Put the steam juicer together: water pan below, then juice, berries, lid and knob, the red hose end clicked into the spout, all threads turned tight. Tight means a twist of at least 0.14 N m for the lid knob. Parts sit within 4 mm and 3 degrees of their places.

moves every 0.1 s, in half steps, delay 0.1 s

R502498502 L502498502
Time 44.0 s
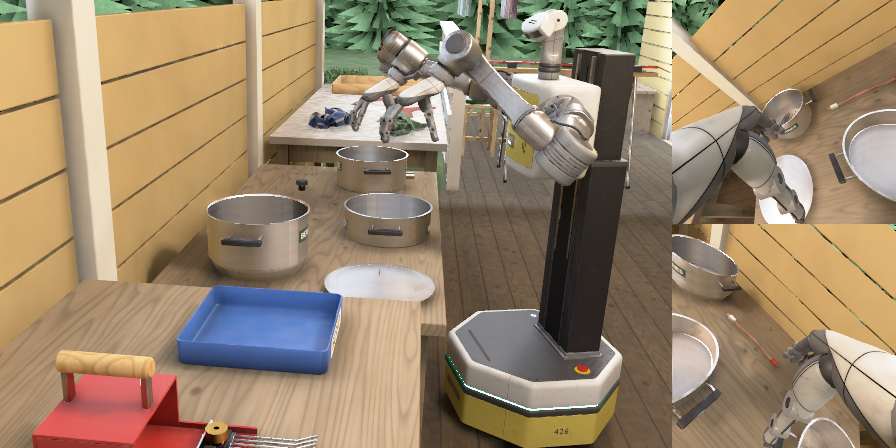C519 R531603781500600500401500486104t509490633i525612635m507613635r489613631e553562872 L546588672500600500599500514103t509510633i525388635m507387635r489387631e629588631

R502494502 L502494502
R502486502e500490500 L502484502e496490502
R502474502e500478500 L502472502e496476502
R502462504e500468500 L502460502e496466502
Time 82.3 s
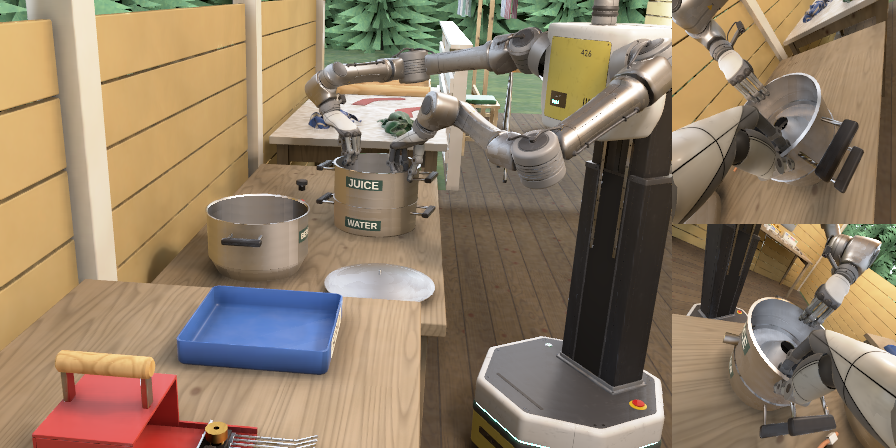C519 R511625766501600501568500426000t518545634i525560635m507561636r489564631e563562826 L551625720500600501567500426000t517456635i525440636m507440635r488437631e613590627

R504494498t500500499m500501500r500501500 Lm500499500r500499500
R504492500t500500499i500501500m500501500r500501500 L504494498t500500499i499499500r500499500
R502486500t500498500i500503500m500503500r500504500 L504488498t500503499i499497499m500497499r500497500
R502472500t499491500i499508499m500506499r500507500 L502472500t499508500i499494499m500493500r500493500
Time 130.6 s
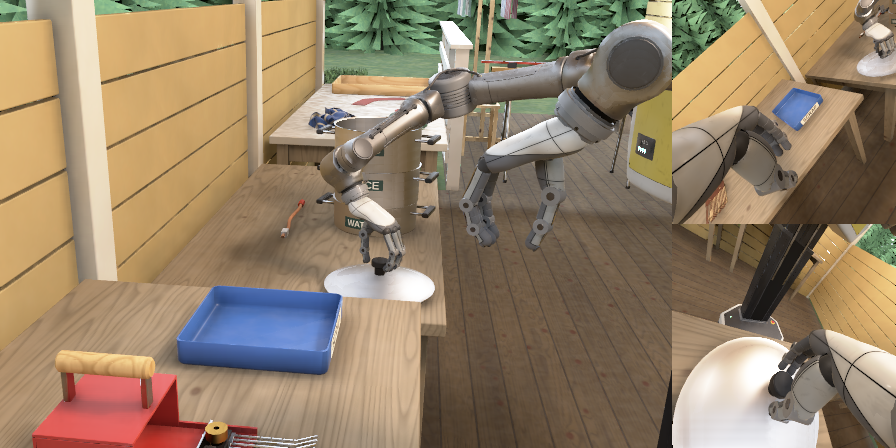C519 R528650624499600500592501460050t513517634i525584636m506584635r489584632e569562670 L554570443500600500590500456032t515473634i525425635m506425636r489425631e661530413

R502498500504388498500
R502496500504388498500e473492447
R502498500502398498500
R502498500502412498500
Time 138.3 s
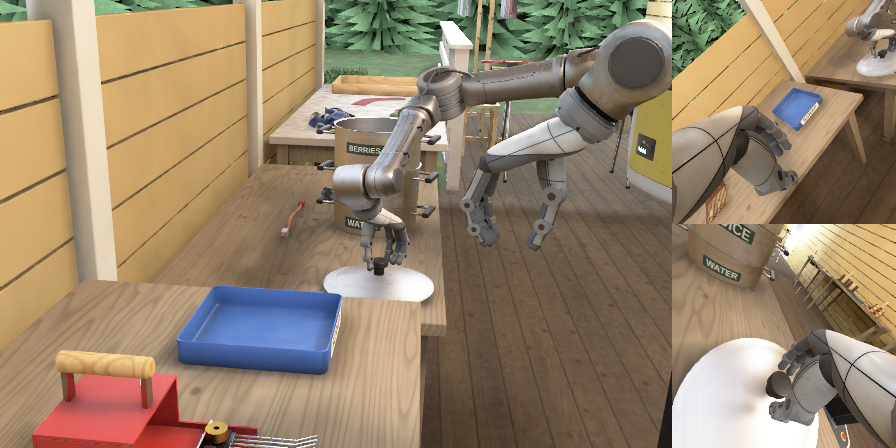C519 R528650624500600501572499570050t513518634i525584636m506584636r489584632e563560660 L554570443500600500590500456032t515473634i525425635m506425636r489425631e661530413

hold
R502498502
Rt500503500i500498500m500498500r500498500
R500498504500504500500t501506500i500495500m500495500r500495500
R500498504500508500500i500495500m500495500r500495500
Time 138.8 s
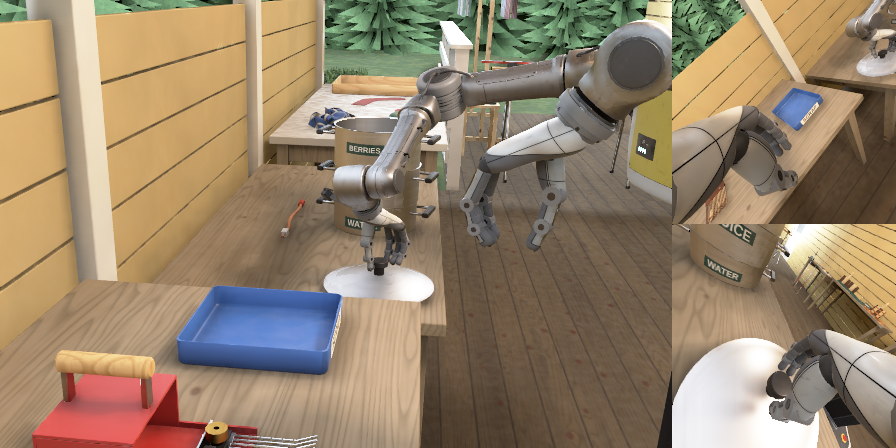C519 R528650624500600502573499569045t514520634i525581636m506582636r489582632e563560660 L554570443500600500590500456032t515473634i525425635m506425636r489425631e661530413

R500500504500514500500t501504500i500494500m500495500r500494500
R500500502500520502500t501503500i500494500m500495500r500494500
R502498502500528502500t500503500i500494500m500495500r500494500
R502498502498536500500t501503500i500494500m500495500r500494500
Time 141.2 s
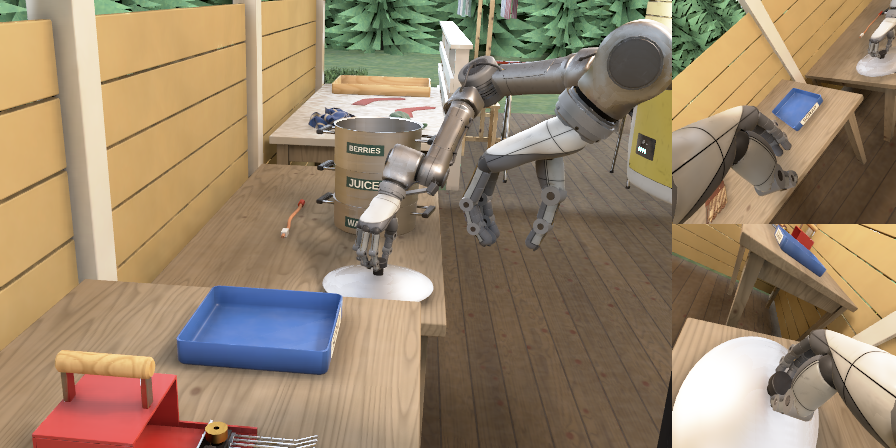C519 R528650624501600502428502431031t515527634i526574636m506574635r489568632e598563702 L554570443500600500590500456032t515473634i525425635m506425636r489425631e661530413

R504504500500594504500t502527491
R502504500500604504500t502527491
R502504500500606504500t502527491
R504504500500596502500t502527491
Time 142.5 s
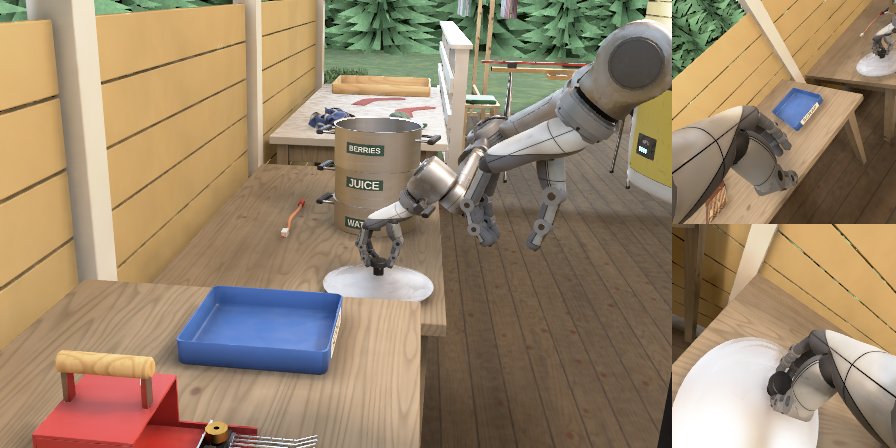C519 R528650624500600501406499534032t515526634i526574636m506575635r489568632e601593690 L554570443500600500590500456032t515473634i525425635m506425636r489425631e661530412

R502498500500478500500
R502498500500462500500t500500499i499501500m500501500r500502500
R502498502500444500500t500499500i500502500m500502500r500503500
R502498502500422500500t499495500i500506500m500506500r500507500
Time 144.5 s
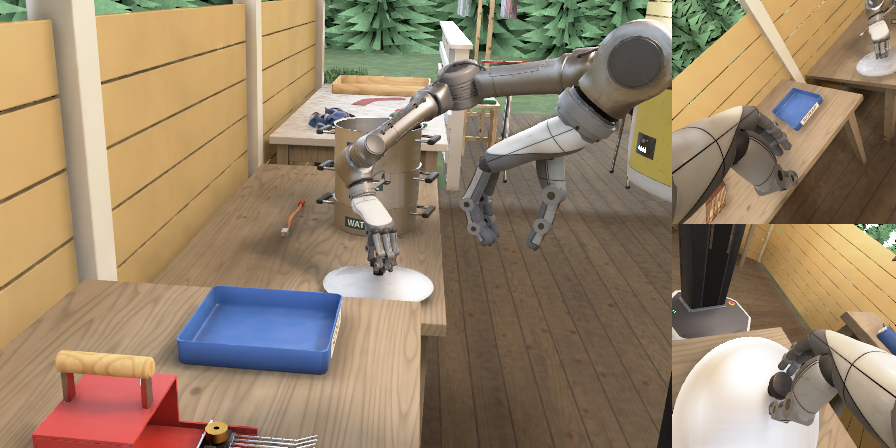C519 R528650624499600501563501422050t513518634i525584636m506584635r489585632e573560679 L554570443500600500590500456032t515473634i525425635m506425636r489425631e661530412

R502496500502388498500r500499500
R504496500504388498500e456506420
R502498500504388498500
R502498500504388498500
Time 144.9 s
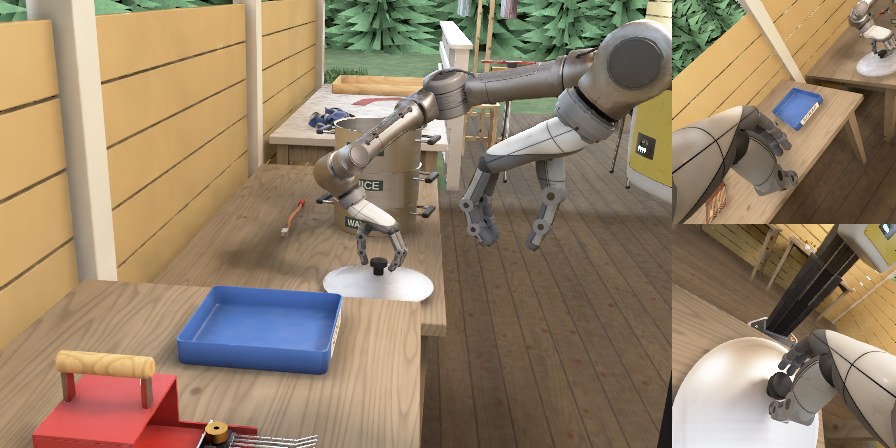C519 R528650624499600500600501491050t513518634i525584636m506584635r489584632e565561664 L554570443500600500590500456032t515473634i525425635m506425636r489425631e661530413

R502498500504390498500e480494457
R502498500502404500500
R502498502502426500500
R502498502502458500500
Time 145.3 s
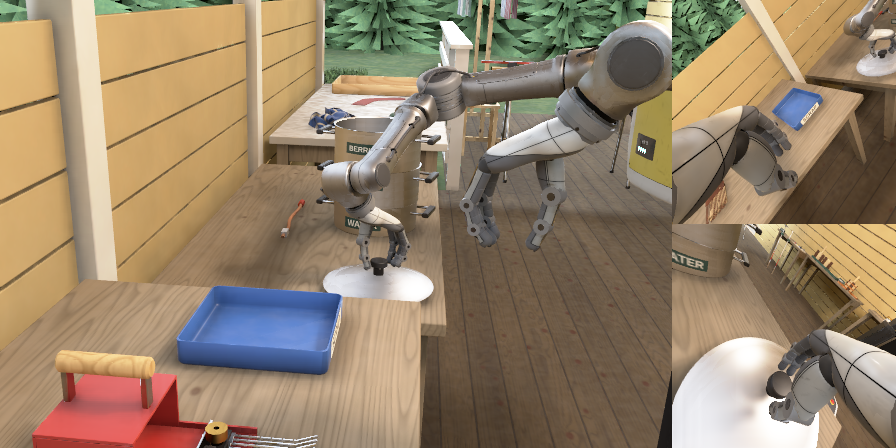C519 R528650624500600501580500560050t513518634i525584636m506584635r489584632e563559660 L554570443500600500590500456032t515473634i525425635m506425636r489425631e661530413

R502498502502484500500
hold
hold
R500500502500504500500t500503501i500496500m500496500r500496500
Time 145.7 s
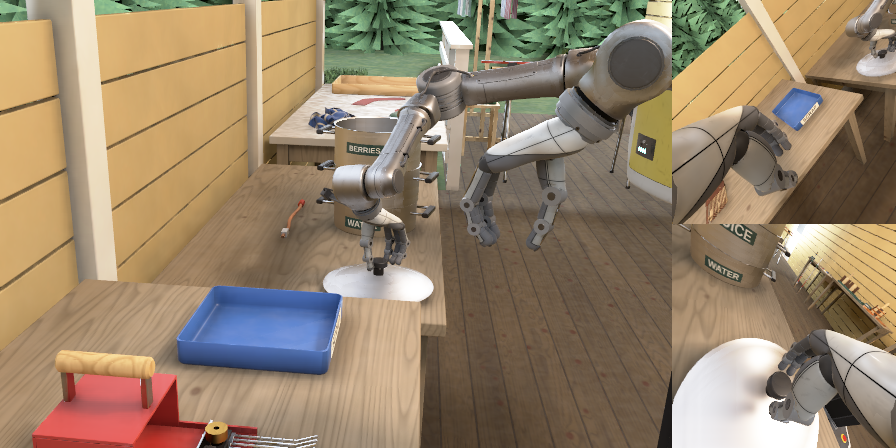C519 R528650624500600501572499570050t513518634i525584636m506584635r489584632e563559659 L554570443500600500590500456032t515473634i525425635m506425636r489425631e661530413

R498500504500508500500t501504501i500494500m500495500r500494500
R498498504500514502500t501505500i500494500m500495500r500494500
R500498502500520502500t501505500i500494500m500495500r500494500
R502498502500528500500t501505500i500494500m500495500r500494500
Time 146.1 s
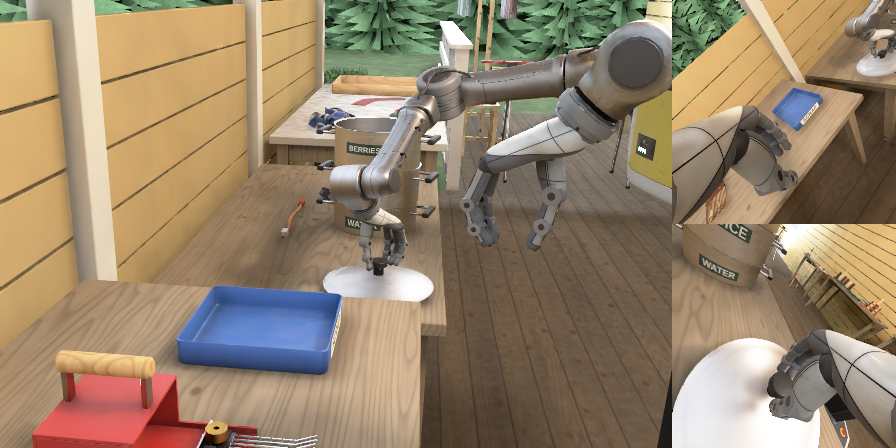C519 R527650624499600502577500564039t514522634i525577636m506578635r489578632e563560659 L554570443500600500590500456032t515473634i525425635m506425636r489425631e661530413

R502500502498536500500t501504500i500493500m500495500r500494500
R502500502498554500500t500501499i500498499m500499499r500495500e502506502
R502502502500572502500t501512497i499493498m500497499
R500502502500588502500t502523494i498488496m500495498
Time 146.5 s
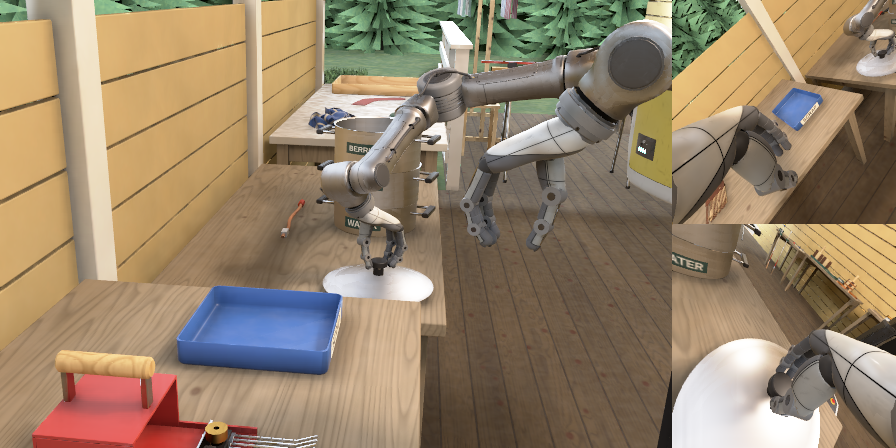C519 R527650624500600502594500535034t514524634i525574636m506575635r489570632e564561661 L554570443500600500590500456032t515473634i525425635m506425636r489425631e661530413

R500504502498598502500t503529491i498484495m500492497e520506533
R502504502498604502500t502527492i498483495
R502504502498606502500t502527492i498482495m500492498r500499500
R502504504498606502500t502527492e540496568
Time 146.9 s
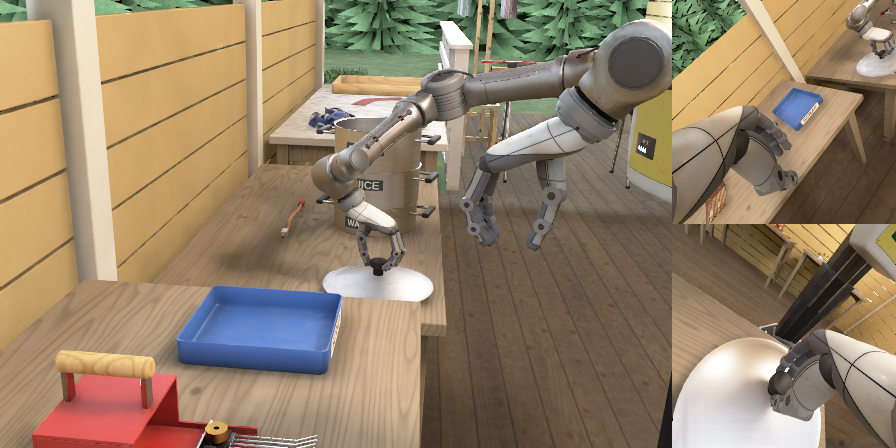C519 R527650624500600503594501465031t515527634i526574635m506575635r489570632e569561671 L554570443500600500590500456032t515473634i525425635m506425636r489425631e661530413

R502504504496604502500t502527492
R502504504498606504500t502527492e554482577
R502504502498606504500t502527492
R502504504498606504500t502527492e553466565
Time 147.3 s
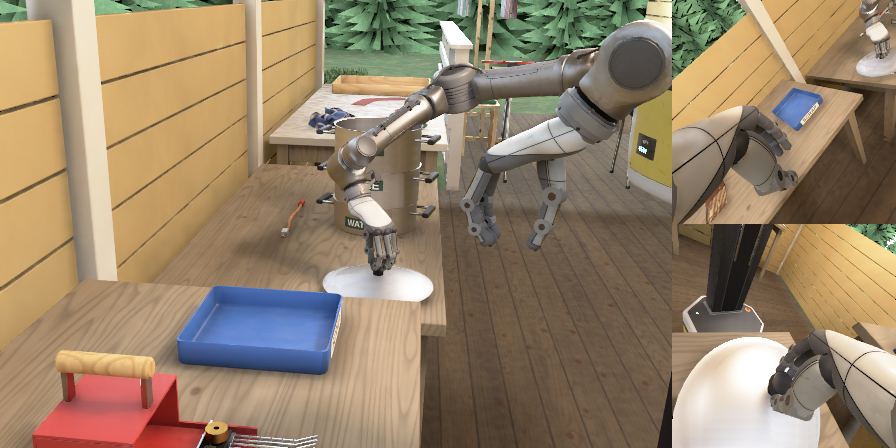C519 R527650624500600503542502409031t515527634i526574635m506575635r489569632e579557687 L554570443500600500590500456032t515473634i525425635m506425636r489425631e661530412

R500504504498600504500t502527491
R502504504498580504500t502527492
R502504502498556502500t502527492e507462512
R502504502500544502500t502527491
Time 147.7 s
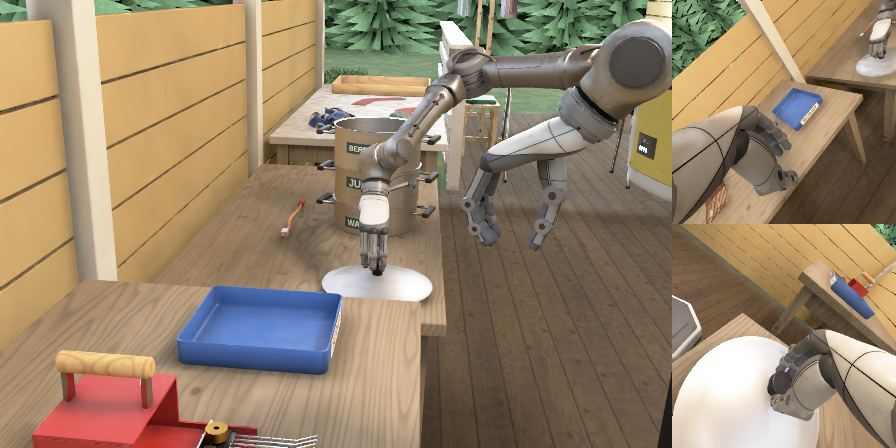C519 R527650625500600502479502402031t515527634i526574635m506575635r489569632e585548694 L554570443500600500590500456032t515473634i525425635m506425636r489425631e661531412

R504504502500540502500t502527491
R506504500498542502500t502527491e529532523
R508506500500550502500t502527491
R508504500500560502500t502527491
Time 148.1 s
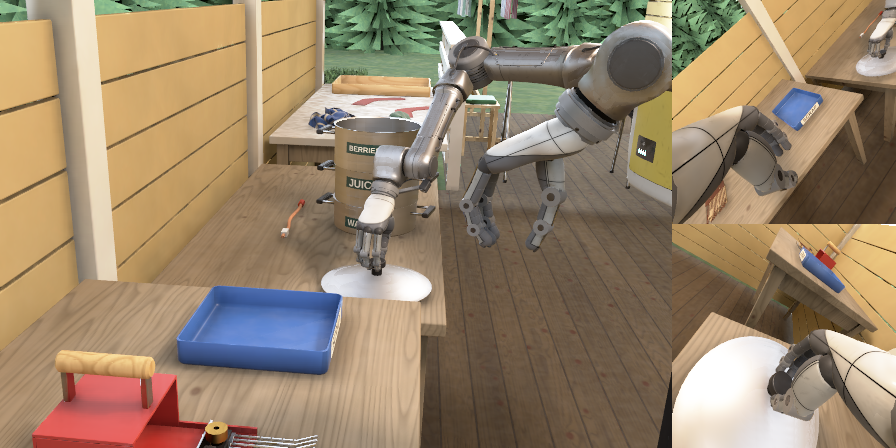C519 R527650624501600501449502414031t515527634i526574635m506575635r489569632e591552699 L554570443500600500590500456032t515473634i525425635m506425636r489425631e661530413

R506504502500566504500t502527491
R504506500500578504500t502527492e556614507
R504504500500594504500t502527492m500491497
R504504502500604502500t502527491
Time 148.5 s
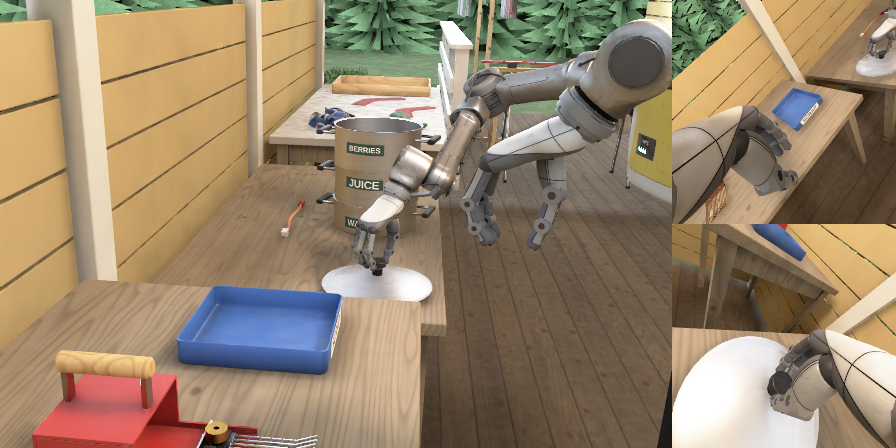C519 R527650624500600501413501452031t515527634i526574635m506575635r489569632e602574701 L554570443500600500590500456032t515473634i525425635m506425636r489425631e661530412

R502504502500606502500t502527491
R502504500502594502500t502527491e485582445
R504504500504578502500t502527492
R504502500504548502500t502527491
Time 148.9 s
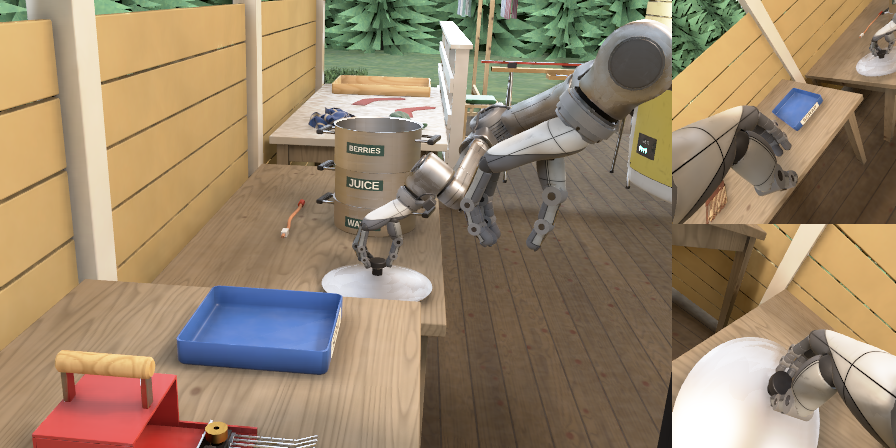C519 R527651624500600500402500520031t515527634i526574636m506575635r489569632e601590692 L554570443500600500590500456032t515473634i525425635m506425636r489425631e661530413

Rt502527491
R504504502502504500500t502527491
Rt502527491
Rt502523494i497484496m500493498
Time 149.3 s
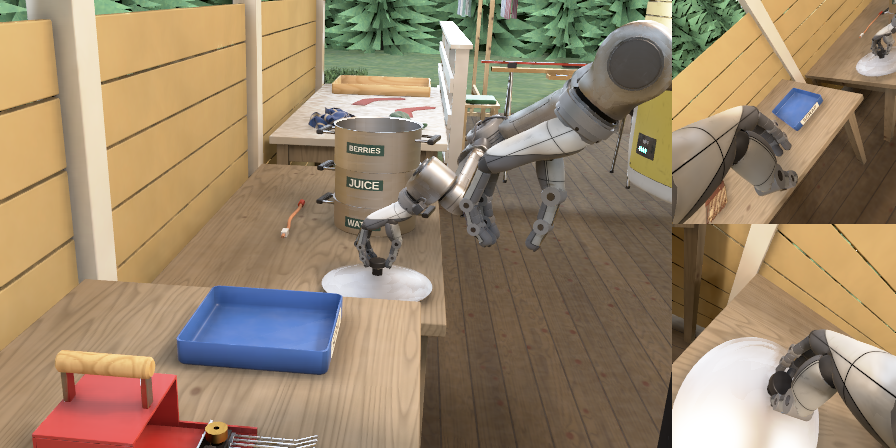C519 R527651624499600501406499535031t515527634i526574636m506575635r489569632e601593690 L554570443500600500590500456032t515473634i525425635m506425636r489425631e661530413

R502500502502496500500t501510498i499493498m500497499
R502498502502492500500t500499500i501500500m500500499
R504498502500484500500i500501500m500501500r500501500
R504498502500476500500r500502500
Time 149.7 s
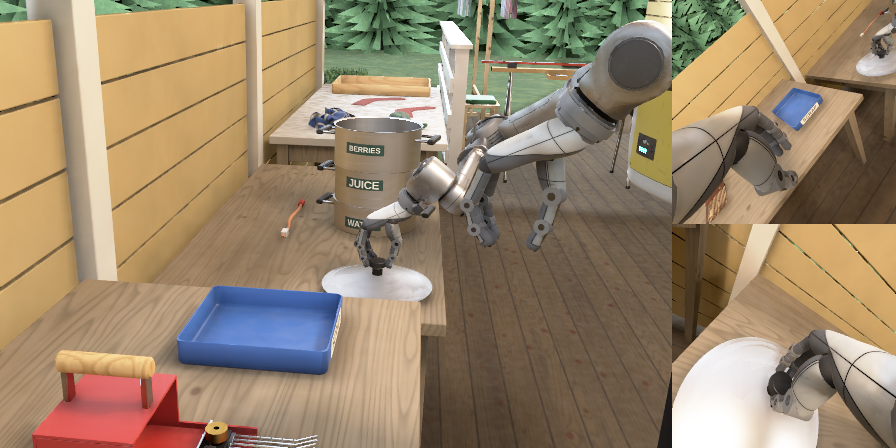C519 R527650624500600501405499532034t514526634i527575636m506576635r489569632e601592691 L554570443500600500590500456032t515473634i525425635m506425636r489425631e661530412

R502498502500460500500t500500499i499501500m500501500r500502500
R502498500500442500500t500498500i500501500m500502500r500503500e508450538
R502498500500418500500t499494500i500506500m500506500r500507500
R502498502500400498500t499492500i499508499m500508500r500512500
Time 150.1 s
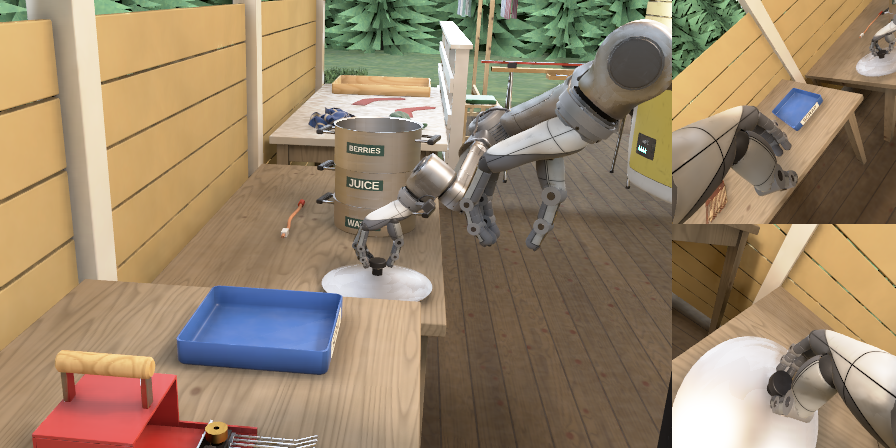C519 R527651624500600502400500498037t514524634i526578636m506578635r489572632e603582698 L554570443500600500590500456032t515473634i525425635m506425636r489425631e661530413

R502498502500390498500t499494500i499506499m500505500r500511500
R502496500498390498500i499502500m500501500
R500494502498410498500
R498492504498434500500e439398479
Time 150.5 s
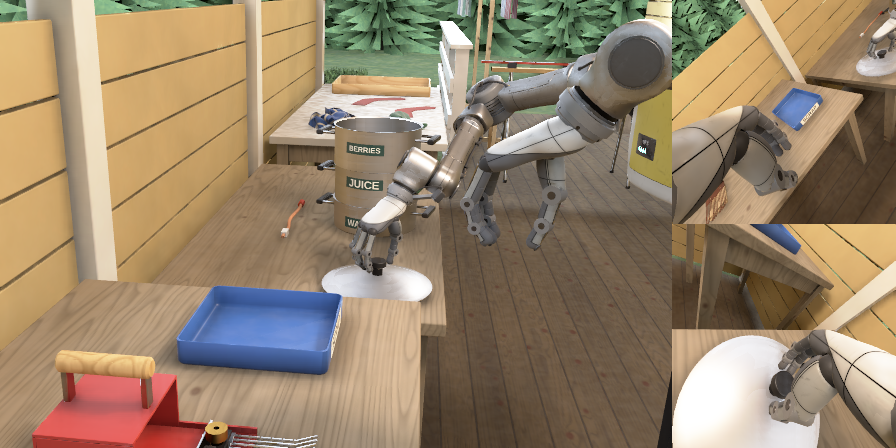C519 R528651624500600503429502429051t513517634i525584635m506584635r489584632e597561701 L554570443500600500590500456032t515473634i525425635m506425636r489425631e661530412

R500494504498446500500e436410467
R498496504500450498500e442426463
R498498504502448498500
R502496498500442498500
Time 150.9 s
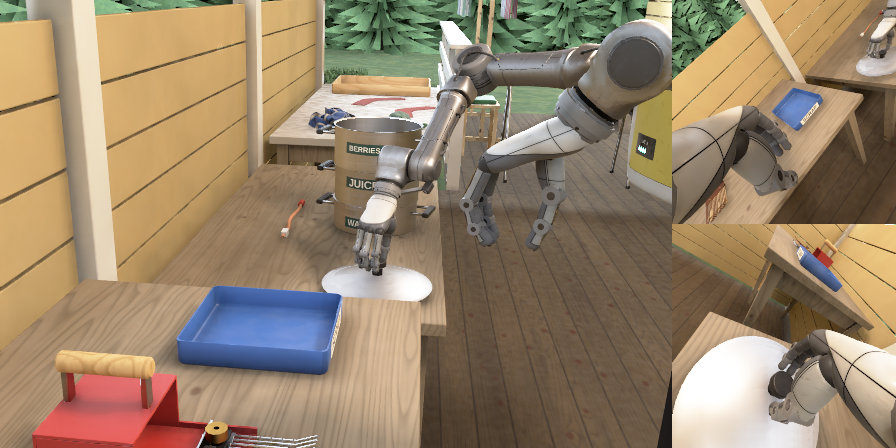C519 R527651625499600502462502407050t513517634i525584636m506584635r489584632e586547695 L554570443500600500590500456032t515473634i525425635m506425636r489425631e661530413

R504494496500438498500
R504496496500434498500
R504498498500418496500e460542454
R504498498500400496500
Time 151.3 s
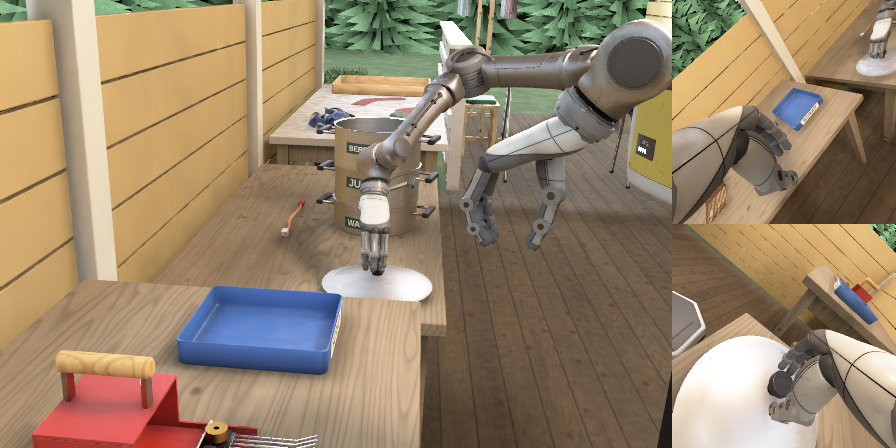C519 R527651625499600502507502400050t513517634i525584636m506584635r489584632e582554690 L554570443500600500590500456032t515473634i525425635m506425636r489425631e661530413

R502496496500390498500
R502498498502388498500e437530413
R502498498504388498500
R502496498504388498500e443512409
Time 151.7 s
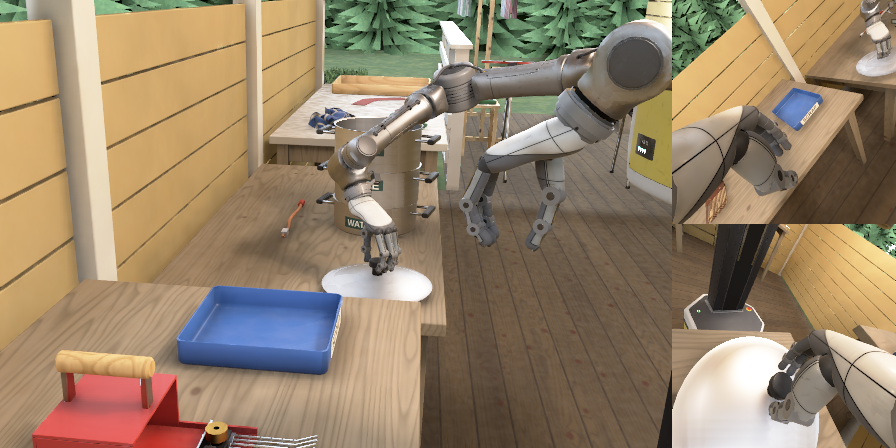C519 R527651625498600500575501434050t513517634i525584636m506584635r489584632e571560675 L554570443500600500590500456032t515473634i525425635m506425636r489425631e661530412

R504498500504388496500
R502496500504386498500
R502498500504386498500e471500439
R502498500504390498500
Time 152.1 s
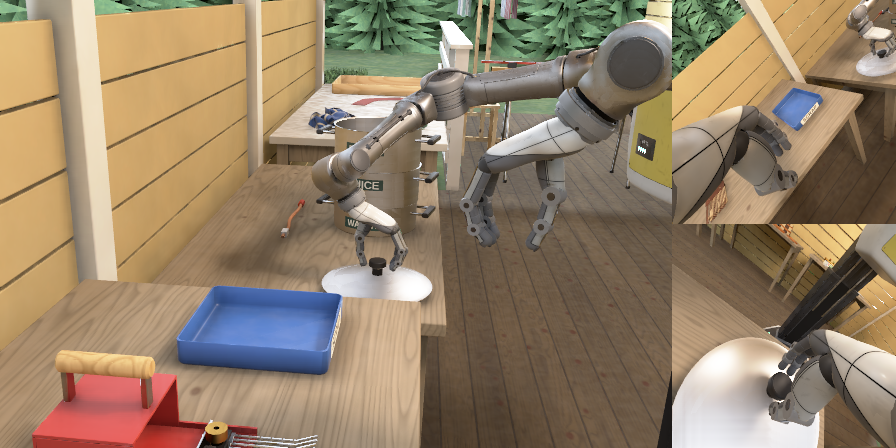C519 R527651624499600500600501510050t513517634i525584636m506584635r489584632e564560662 L554570443500600500590500456032t515473634i525425635m506425636r489425631e661530413

R502496500502404498500
R502496500502424500500
R502498502502454500500
R502500502502482500500
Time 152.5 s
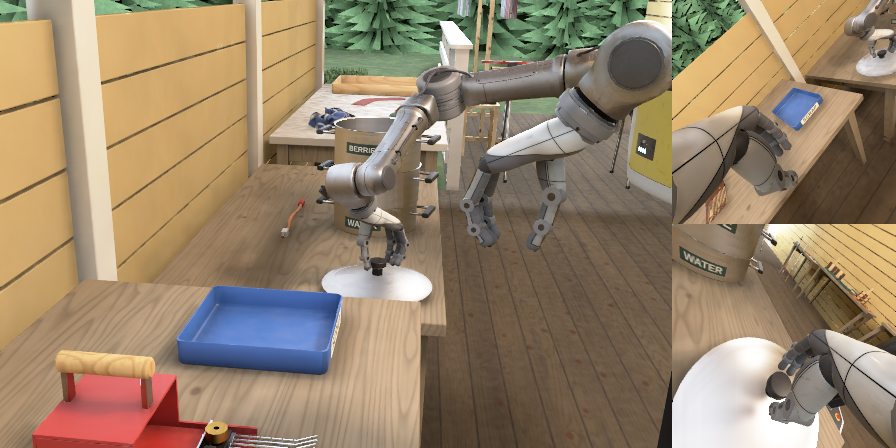C519 R527650624500600501575500567050t513517634i525584636m506584635r489584632e563559659 L554570443500600500590500456032t515473634i525425635m506425636r489425631e661530413

hold
hold
R500498502500504500500t500502501i500498500m500499500r500498500
R498498504500508500500t501505501i500495500m500495500r500494500
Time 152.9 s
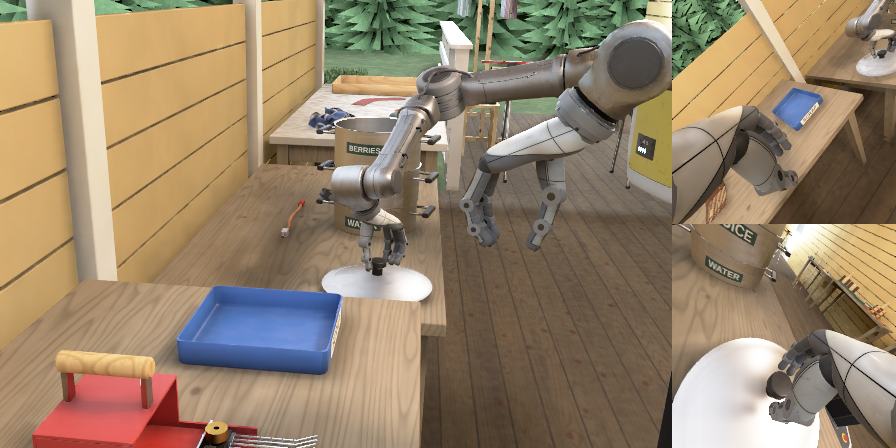C519 R527650624500600502572499569050t513517634i525584636m506584635r489584632e563559659 L554570443500600500590500456032t515473634i525425635m506425636r489425631e661530413

R498498504500514500500t501505500i500494500
R500498502500520500500t501505500i500494500m500495500r500494499
R502500502498528500500t501505500i500494500m500495500r500494499e498500494
R502500502498536502500i500494500m500495500r500494500
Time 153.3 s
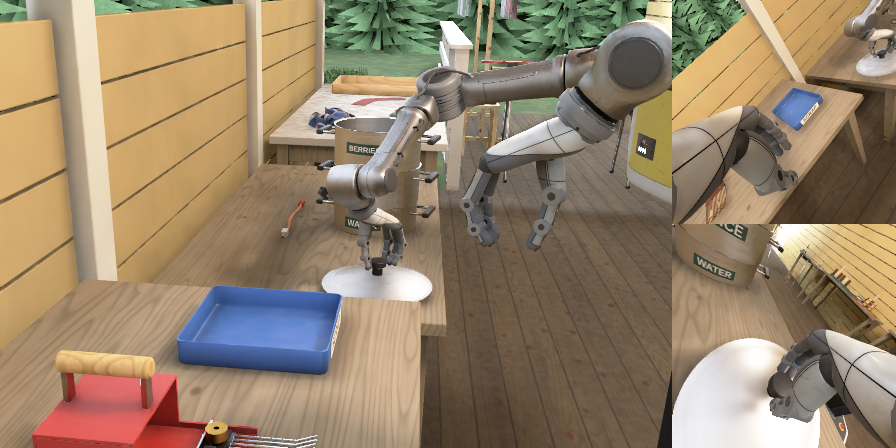C519 R527650624500600502580499560038t514523634i525577636m506578635r489577631e563560659 L554570443500600500590500456032t515473634i525425635m506425636r489425631e661530413

R500500502500554502500t500501500i500497500m500495500
R502500502500572502500t500505499i499496499m500499499r500496500
R502502502498588502500t501517496i499491497m500497498r500497500
R500504502498598502500t503527492i498486496m500494498e516506531
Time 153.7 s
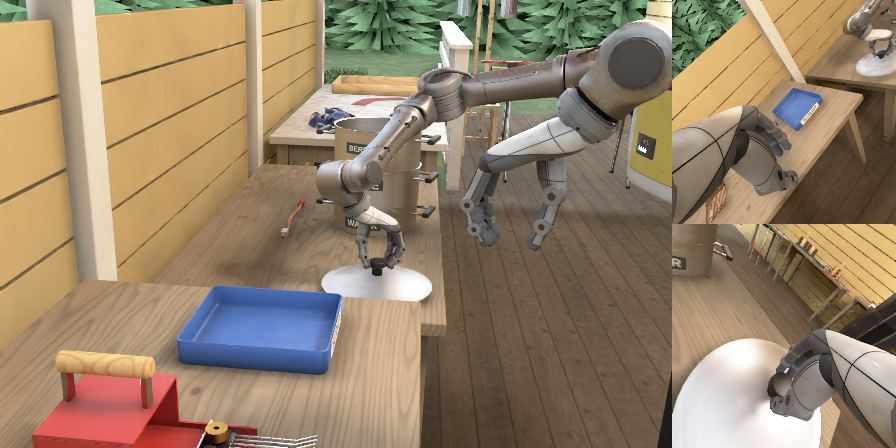C519 R527650624499600502598501520034t514525634i525574636m506575635r489571631e564561662 L554570443500600500590500456032t515473634i525425635m506425636r489425631e661530413

R502504504498604500500t503529491i498484496m500492498
R502502504498606502500t502528492r500499500
R502502504498606502500t502527491i498483495m500491497e540496568
R502504504498606502500t502527491
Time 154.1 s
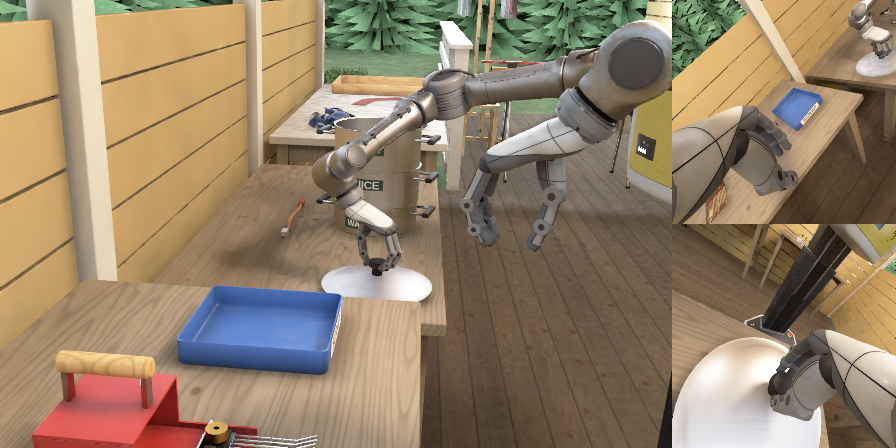C519 R527651624500600502585502447031t515527634i525574636m506575635r489569631e571560674 L554570443500600500590500456032t515473634i525425635m506425636r489425631e661530413

R502504504498604502500t502527491e552482573
R502502504498606504500t502527491
R502504504498606504500t502527491e551466565
R502504504498602504500t502527491
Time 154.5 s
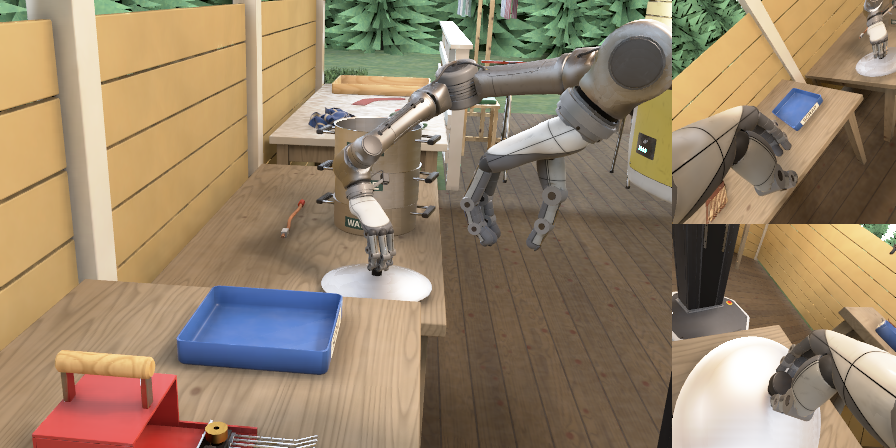C519 R527651624500600502524502403031t515527634i525574635m506575635r489569631e581555689 L554570443500600500590500456032t515473634i525425635m506425636r489425631e661530412

R502502504498580504500t502527492
R502502504498558504500t502527492
R502504504500546502500t502527491
R504504502500542502500t502527491
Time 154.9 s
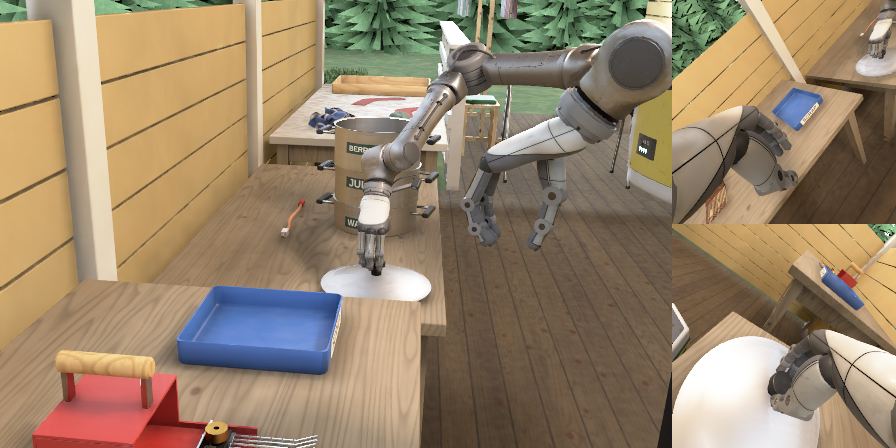C519 R526651625500600502470501405031t515527634i525574635m506575635r489569631e585547694 L554570443500600500590500456032t515473634i525425635m506425636r489425631e661530412

R506504500500544502500t502527491e535538526
R508504498500552502500t502527491
R506504500500560502500t502527491
R506504502500568504500t502527491
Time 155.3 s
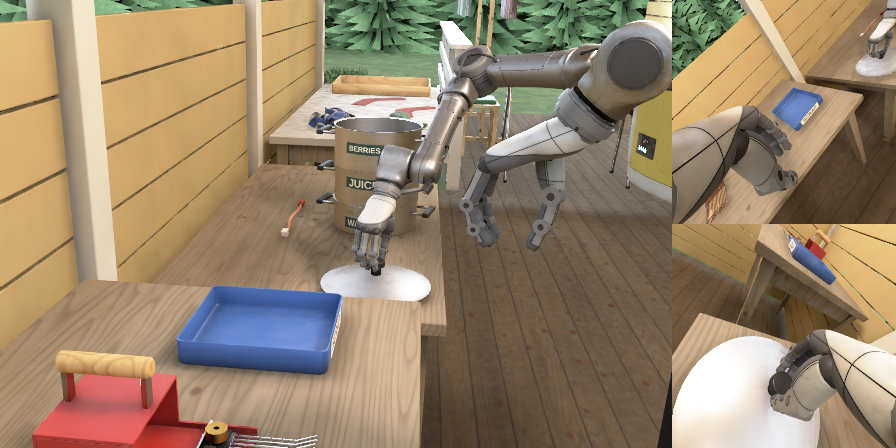C519 R526651625501600502438502421031t515527634i525574635m506575635r489569631e595559701 L554570443500600500590500456032t515473634i525425635m506425636r489425631e661530413

R504504500500582504500t502527491
R504502502500598504500t502527491
R502502502500606504500t502527492e514600469
R502502500500604504500t502527492
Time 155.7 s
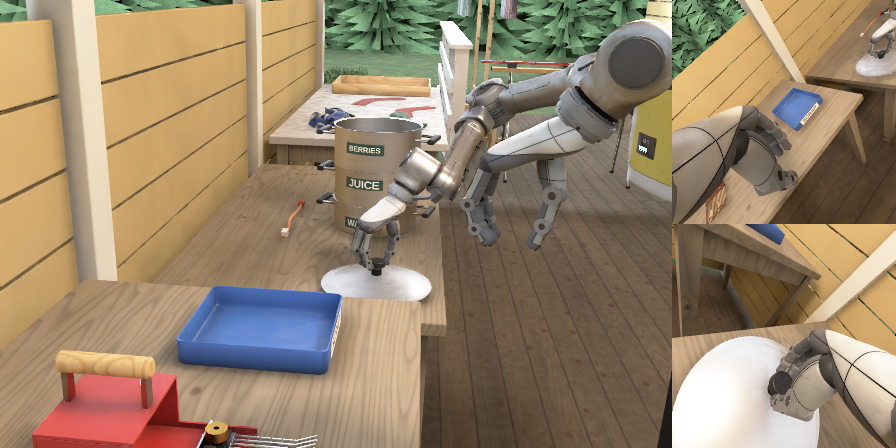C519 R527651625500600501404501473031t515527634i525574635m506575635r489569631e603579699 L554570443500600500590500456032t515473634i525425635m506425636r489425631e661530412

R502502500502590502500t502527491
R502502500502572502500t502527491e477560447
R504502500502542502500t501527491
R504502500502516500500t501527492
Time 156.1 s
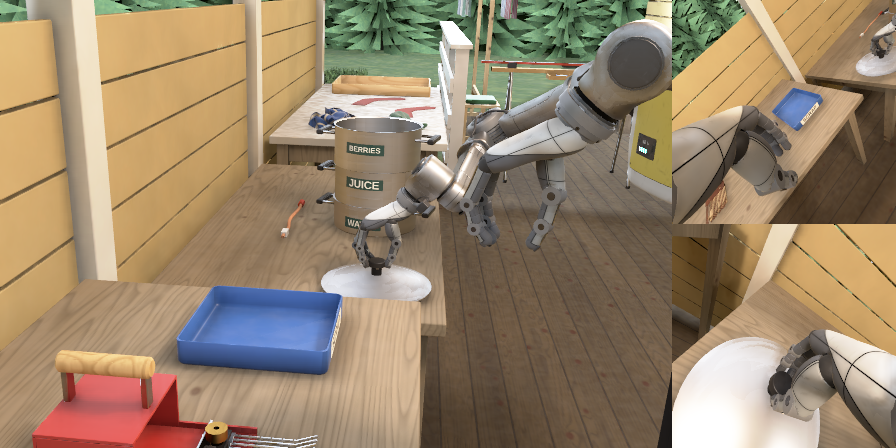C519 R527651625499600500405499532031t515527634i525574635m506575635r489569631e600591691 L554570443500600500590500456032t515473634i525425635m506425636r489425631e661530413

Rt501527492
Rt501526492
R504500502502498500500t501520494i499487496m500493498
R502498502502496500500t500507498i499496499m500498499
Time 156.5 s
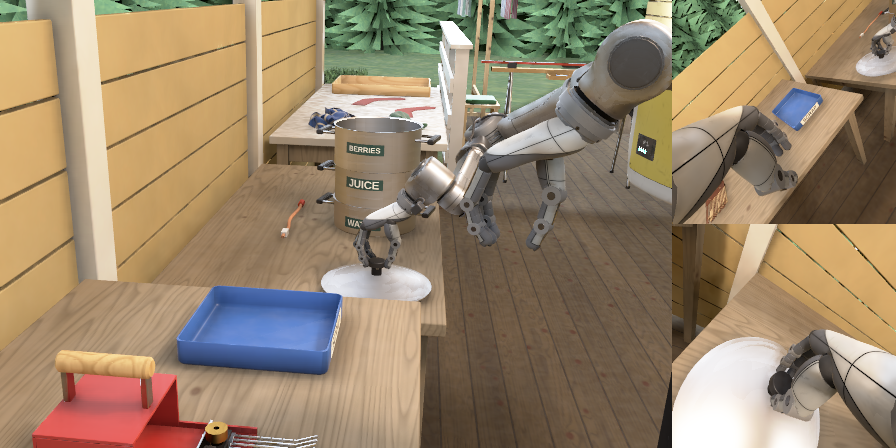C519 R527651625500600501406499535031t515527634i525574635m506575635r489569631e600591690 L554570443500600500590500456032t515473634i525425635m506425636r489425631e661530413

R502496500502492500500t500499500i499500500m500501500
R502496500500484500500i500501500r500501500
R502496502500472500500m500501500r500502500
R502496502500456500500t500500499i500501500r500502500
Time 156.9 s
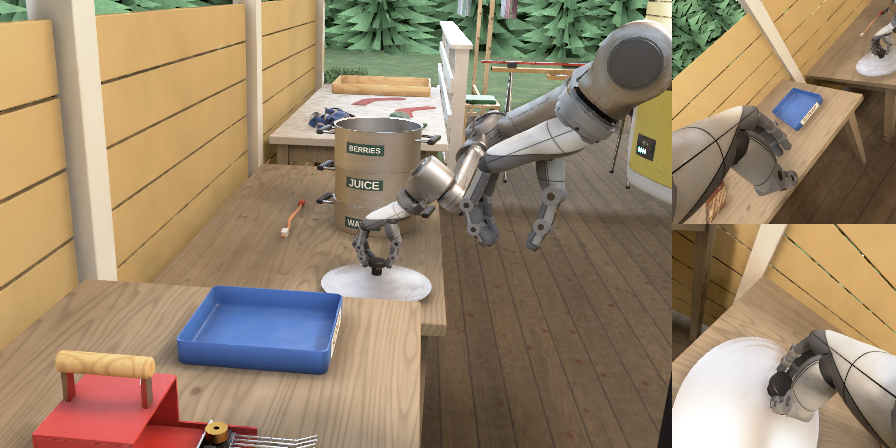C519 R527651625500600501403500524035t514525634i525576635m506577635r489570631e600589693 L554570443500600500590500456032t515473634i525425635m506425636r489425631e661530413

R502498502500438500500t500498500i500503500m500503500r500504500
R502498500500416500500t499493500i500506500m500506500r500508500e508428544
R502498500500398498500t499492500i500506500m500507500r500512500
R502498502498390498500t499495500m500504500r500510500
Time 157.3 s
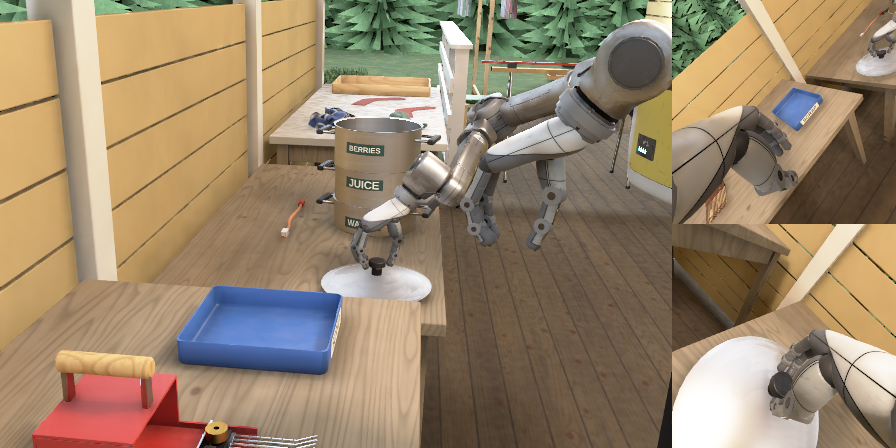C519 R527651624500600503406501467047t513519634i525582636m506583635r489579632e602575701 L554570443500600500590500456032t515473634i525425635m506425636r489425631e661530413

R502498502498392498500
R500494502498414500500
R498492502498440500500
R500496502498452498500
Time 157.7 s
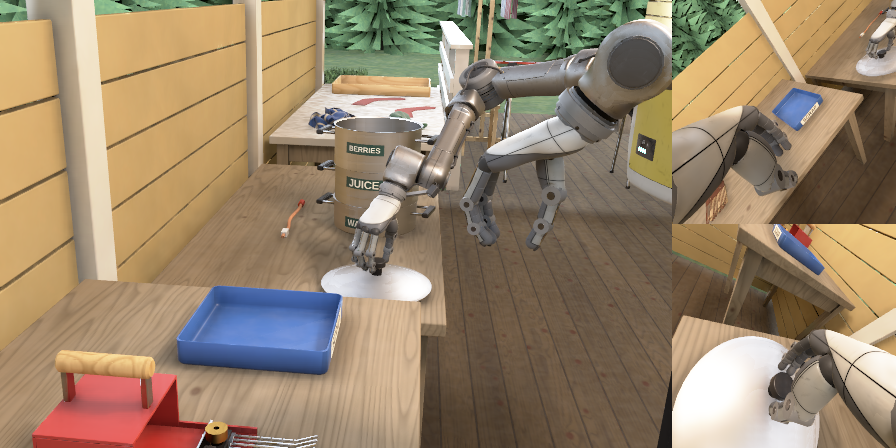C519 R527651625499600502443501418050t513517634i525583635m506584635r489584631e593556700 L554570443500600500590500456032t515473634i525425635m506425636r489425631e661530412

R500496504500456498500
R498496504502456500500
R502498500502448498500
R504496496500440496500
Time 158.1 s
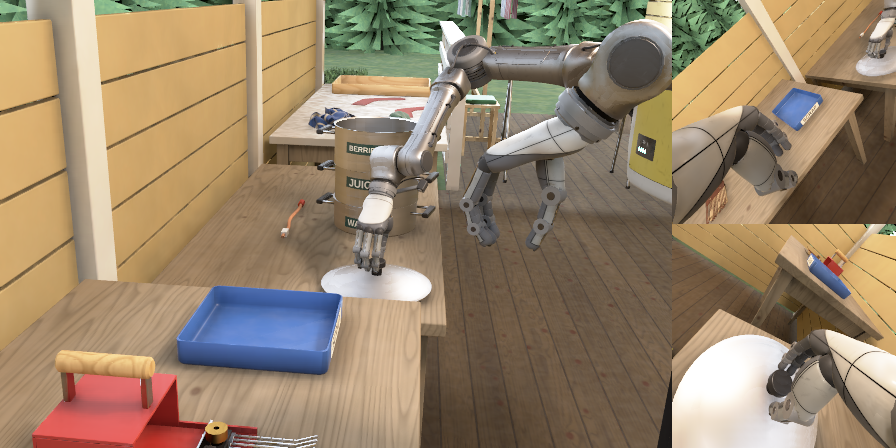C519 R526651625498600502474502404050t513517634i525583635m506584635r489584631e584546694 L554570443500600500590500456032t515473634i525425635m506425636r489425631e661530413

R506496496500436496500
R504496498500422498500
R502498500500404498500e455544444
R502498498500392496500
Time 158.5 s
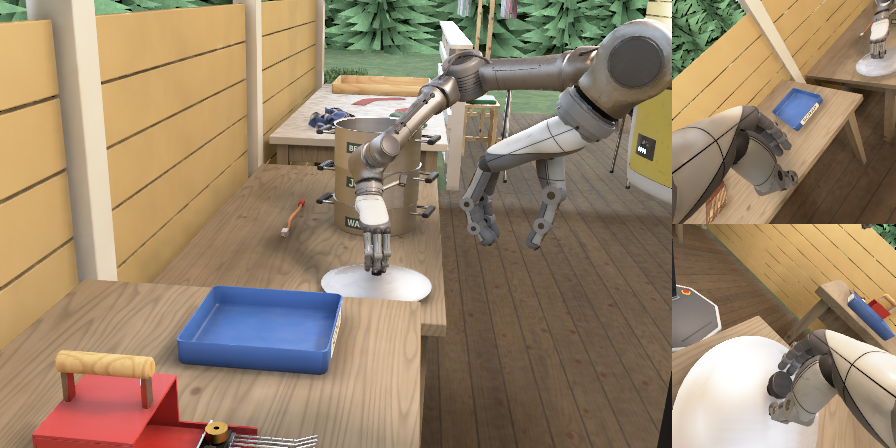C519 R527651625498600501529502404050t513517634i525583635m506584635r489584631e580555688 L554570443500600500590500456032t515473634i525425635m506425636r489425631e661530413

R502498496502388496500e437532413
R504500498504388496500
R502496500504388498500e445516411
R502496500502388498500
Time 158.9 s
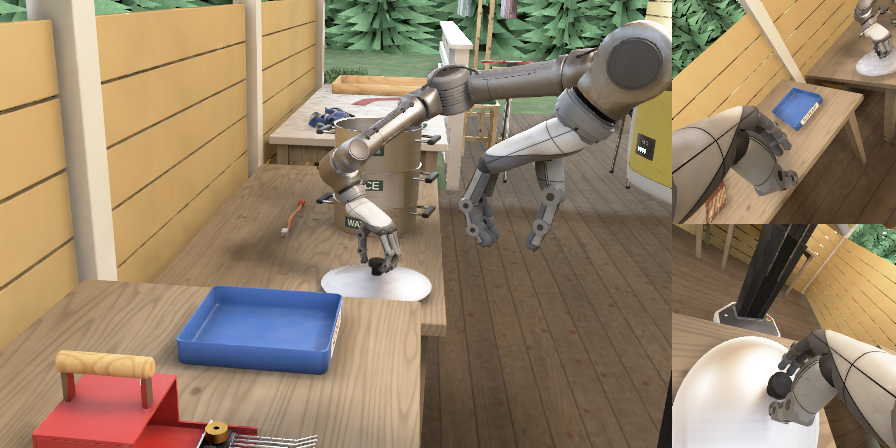C519 R527651625499600500589501455050t513517634i525583635m506584635r489584631e569560671 L554570443500600500590500456032t515473634i525425635m506425636r489425631e661530413

R502498500504388498500e462504426
R504498500504388498500
R502498500504388498500
R502498502504400498500e484494465
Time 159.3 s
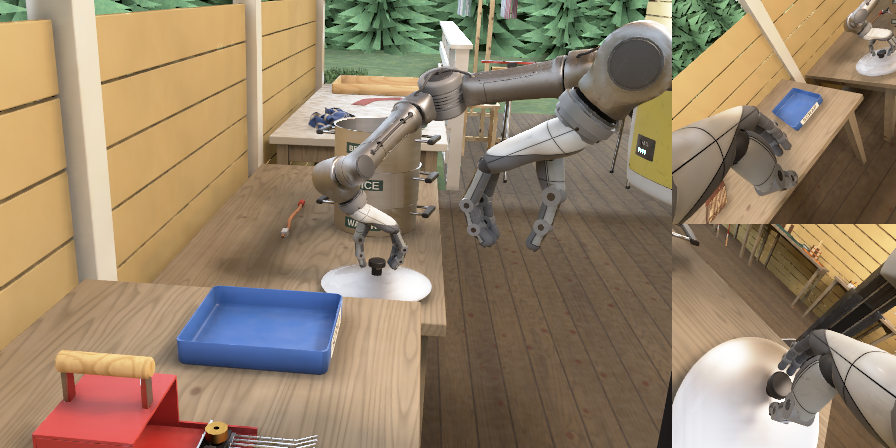C519 R527651625500600500594500533050t513517634i525583635m506584635r489584631e563560661 L554570443500600500590500456032t515473634i525425635m506425636r489425631e661530413

R502498500502416500500
R502498500502444500500
hold
hold
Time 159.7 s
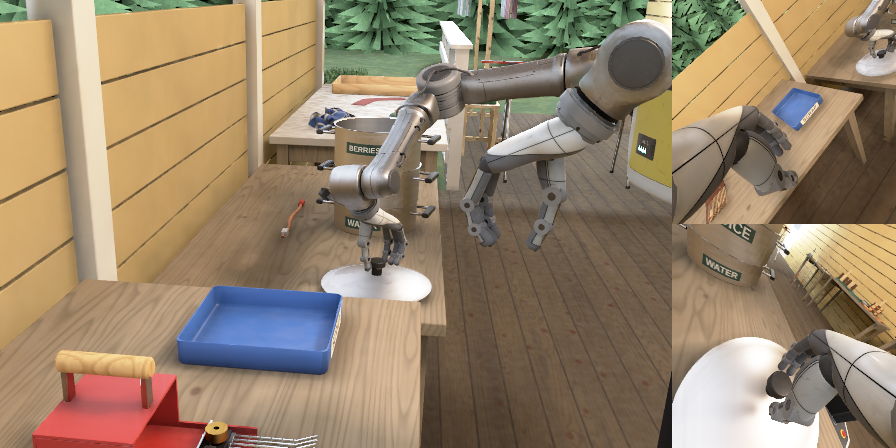C519 R527650625500600501572499569050t513517634i525583635m506584635r489584631e562558658 L554570443500600500590500456032t515473634i525425635m506425636r489425631e661530413

R500498502500500500500
hold
Rt500502500i500498500m500498500r500498500
R500500504500504502500t501505501i500495500m500495500r500495500
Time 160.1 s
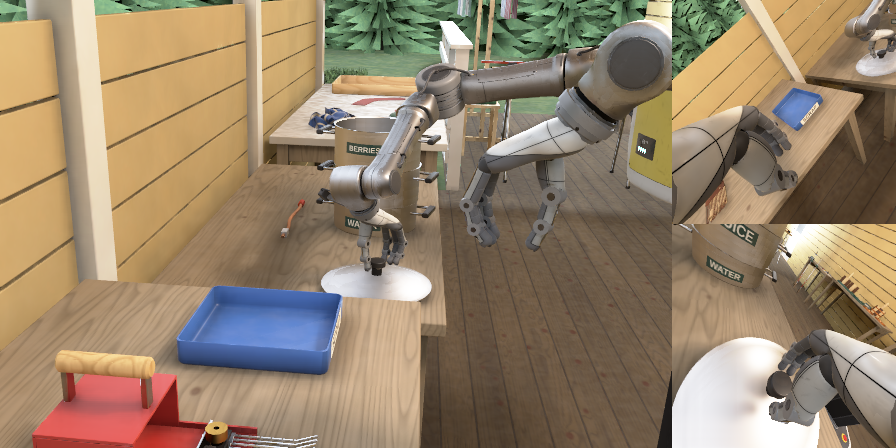C519 R527650625500600502572499569049t513518634i525583636m506583635r489584631e562558658 L554570443500600500590500456032t515473634i525425635m506425636r489425631e661530413

R500500506500508502500i500495500r500495500
R500498504500514500500t501504500i500495500m500495500r500495500
R500498502500520500500t501505500i500495500m500495500r500495500
R502500502500528500500i500495500m500495500r500495500
